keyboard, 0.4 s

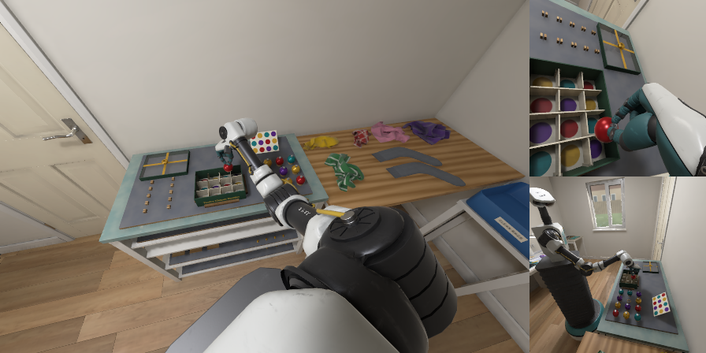R -173 576 587, 0 100 0, -92 0 40, 0, tips 15 36 124, 16 57 125, 6 44 63, -10 42 56, -22 41 51. Base. Head -42 49. Camera 717, 0 75 66, 100 0 0

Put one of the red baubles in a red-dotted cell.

> a88 f1 s11 e7
